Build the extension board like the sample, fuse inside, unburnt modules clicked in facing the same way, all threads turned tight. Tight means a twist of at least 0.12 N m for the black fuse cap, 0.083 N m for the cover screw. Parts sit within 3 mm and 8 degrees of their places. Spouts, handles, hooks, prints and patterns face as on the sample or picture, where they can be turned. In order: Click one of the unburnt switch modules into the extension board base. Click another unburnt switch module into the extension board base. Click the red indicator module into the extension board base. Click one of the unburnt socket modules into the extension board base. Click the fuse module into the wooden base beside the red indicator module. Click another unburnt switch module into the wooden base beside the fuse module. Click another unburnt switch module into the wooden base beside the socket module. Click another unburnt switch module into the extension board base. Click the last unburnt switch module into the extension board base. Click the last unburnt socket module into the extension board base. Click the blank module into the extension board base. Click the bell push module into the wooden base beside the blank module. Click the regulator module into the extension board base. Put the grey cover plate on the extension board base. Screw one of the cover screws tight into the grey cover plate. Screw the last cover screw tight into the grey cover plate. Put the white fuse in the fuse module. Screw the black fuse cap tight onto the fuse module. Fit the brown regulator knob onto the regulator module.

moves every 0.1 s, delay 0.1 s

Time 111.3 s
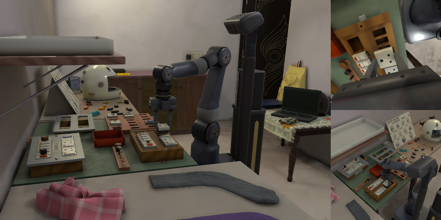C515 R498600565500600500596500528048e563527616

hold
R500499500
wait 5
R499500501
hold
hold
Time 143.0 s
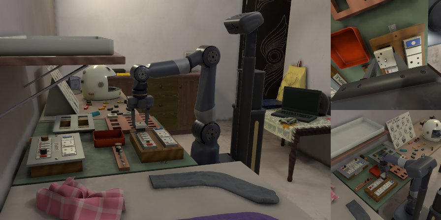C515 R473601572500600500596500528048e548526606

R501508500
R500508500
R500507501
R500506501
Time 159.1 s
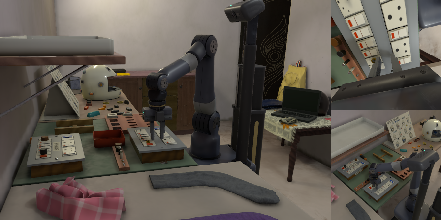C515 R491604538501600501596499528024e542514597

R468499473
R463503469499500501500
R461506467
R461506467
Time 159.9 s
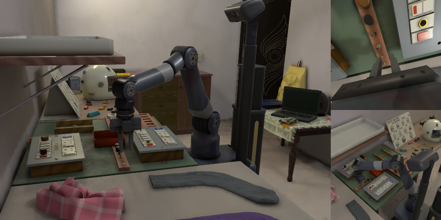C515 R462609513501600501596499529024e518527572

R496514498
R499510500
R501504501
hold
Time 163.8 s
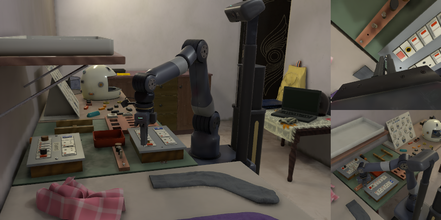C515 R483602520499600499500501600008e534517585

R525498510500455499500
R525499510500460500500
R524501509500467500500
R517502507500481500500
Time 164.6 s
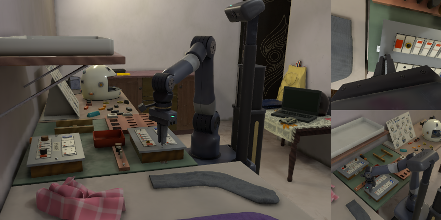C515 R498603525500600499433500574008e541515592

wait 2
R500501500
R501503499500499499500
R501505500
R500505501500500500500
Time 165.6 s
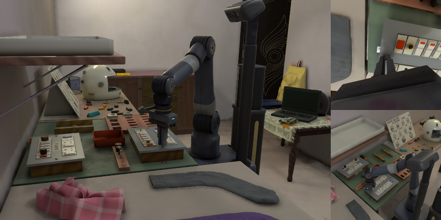C515 R498605525500600500432501574008e541515591

R500503501
R500505501
R500504500500504500500
R500502501500525500500
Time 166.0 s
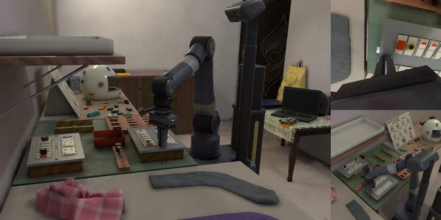C515 R498607525500600500434501575008e540515590

R500501501500547500500
R500501501500557500500
R500501501500559500500
R500501500500560500500
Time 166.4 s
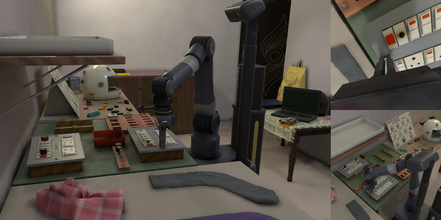C515 R498607525500600499505501600008e540515591

R500501500500561500500
R500501500500560500500
R500501500500559500500
R500501500500561500500
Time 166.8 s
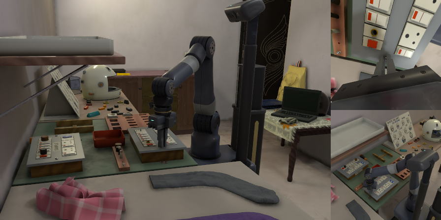C515 R498607525500600500581500559008e540515591

R500501500500561500500
R500501500500560500500
R500501500500561500500
R500501500500560500500
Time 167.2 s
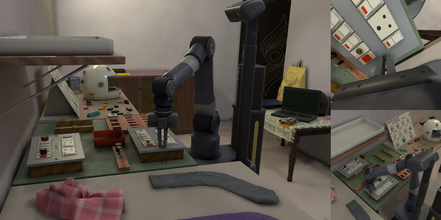C515 R498607525500600500596500473008e540515590

R500501500500560500500
R500501500499561500500
R500501500499560500500
R500501500500560500500
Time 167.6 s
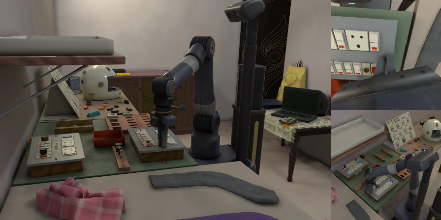C515 R498607525500600500540500409008e540515591

R500501500500560500500
R500501500500559500500
R500501500500561500500
R500501500500561500500
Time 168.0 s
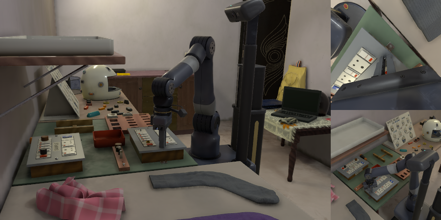C515 R498607525500600500454500411008e540515590

R500501500500560500500
R500501501500560500500
R500501501500560500500
R500501501500560500500
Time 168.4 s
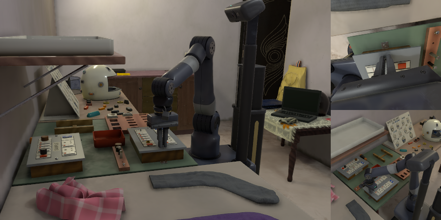C515 R498607525500600500402500480008e540515590

R500501501500556500500
R500501501500536500500
R500501501500514500500
hold
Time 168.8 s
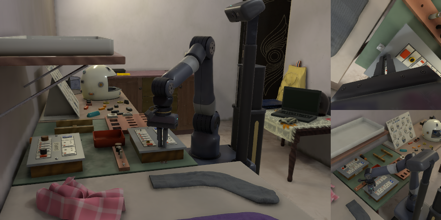C515 R498607525500600499406501533008e540515590

hold
R500501501500500500510
R500501501500500500506
R500500501500496500500
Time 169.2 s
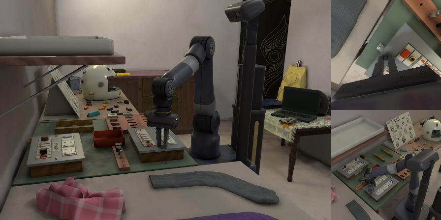C515 R498607525500600500406501533018e540515590

R500500501500475500500
R500499500500453500500
R500499500500443500500
R500499501500440500500
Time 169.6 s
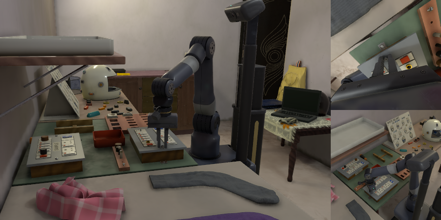C515 R498607525500600500403500477014e540515590

R500500501499440500500
R500500501499439500500
R500499501500440500500
R500499501500440500500
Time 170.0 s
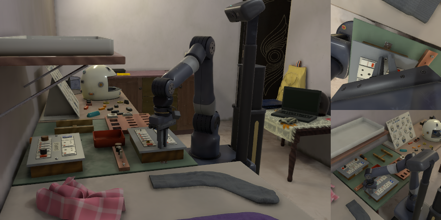C515 R498607525500600499458500409014e540515590

R500500501500440500500
R500500501500440500500
R500499501500441500500
R500499501500441500500
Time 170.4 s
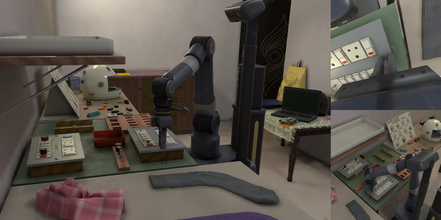C515 R498607525500600500544499410014e540515590

R500500501500441500500
R500500501500440500500
R500500501500440500500
R500499501500441500500
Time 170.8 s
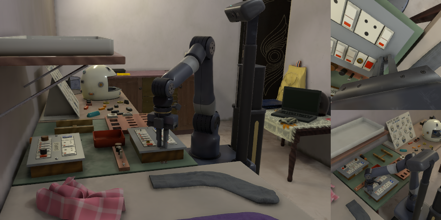C515 R498607525500600500598500478014e540515590

R500499501500441500500
R500499500500440500500
R500500500500441500500
R500500501500440500500
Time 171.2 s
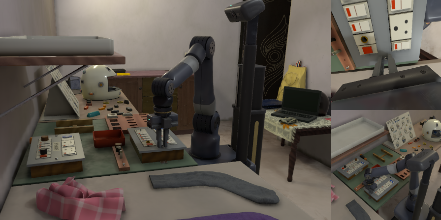C515 R498607525500600500579500562014e540515590

R500500501500440500500
R500499501499440500500
R500499501499440500500
R500499501500441500500
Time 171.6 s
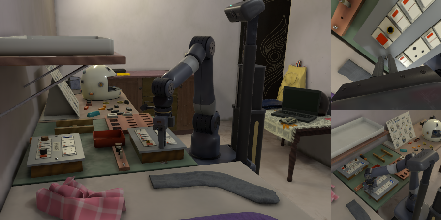C515 R498607525500600499501501600014e540515591

R500500501500440500500
R500500501500444500500
R500500501500465500500
R500499501500487500500
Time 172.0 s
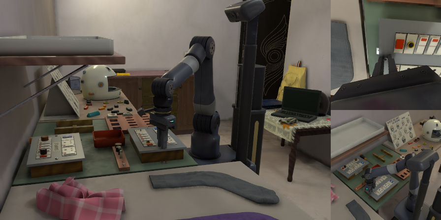C515 R498607525500600500433500574014e540515590

hold
hold
R500500501500501500486
hold
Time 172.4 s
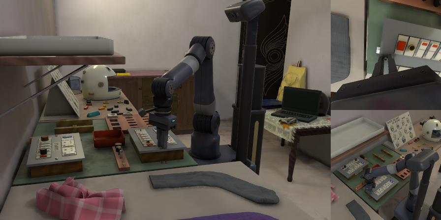C515 R498607525500600500432500573012e540515590

hold
hold
R500500501500504500500
R500500501500525500500
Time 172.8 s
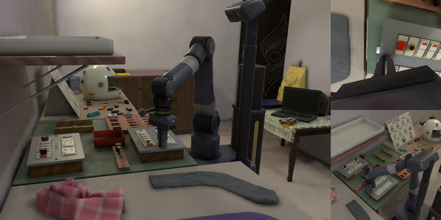C515 R498607525500600500437500578008e540515590

R500500501500547500500
R500500501500557500500
R500499501500559500500
R500499500500560500500
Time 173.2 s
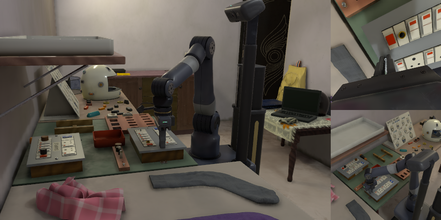C515 R498607525501600500505500600008e540515590

R500499500500560500500
R500499500500560500500
R500499500500559500500
R500499500500559500500
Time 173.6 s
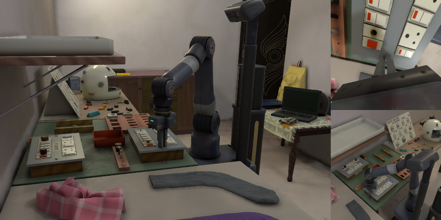C515 R498607525500600499581500559008e540515590

R500499500500560500500
R500499500500559500500
R500499500500560500500
R500499500500560500500
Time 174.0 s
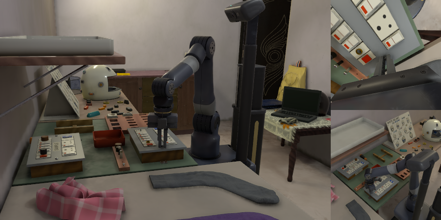C515 R498607525500600500596500474008e540515590

R500499500500560500500
R500499500500560500500
R499499500500560500500
R499499500500559500500
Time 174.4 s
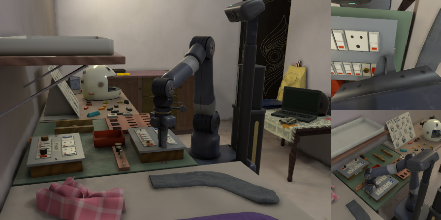C515 R498607525501600500540500408008e540515590

R499499500500560500500
R499499500500561500500
R499499500500560500500
R499499500500560500500
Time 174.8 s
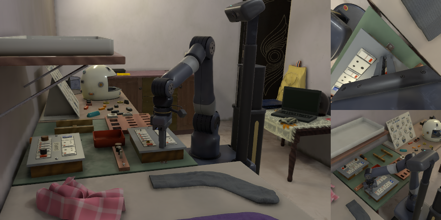C515 R498607525501600499454500411008e540515590

R499499501500560500500
R499499501500559500500
R500499501500560500500
R500499501500560500500
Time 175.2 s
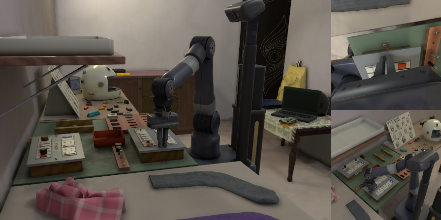C515 R498607525500600499402500481008e540515591

R500499501500555500500
R500499501500536500500
hold
hold
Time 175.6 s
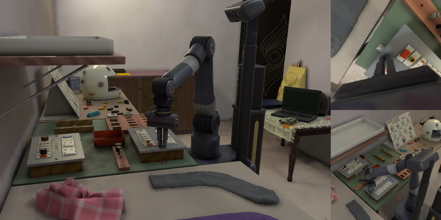C515 R498607525500600499406500534008e540515591

hold
R500499501500500500510
R500499501500500500507
hold
hold
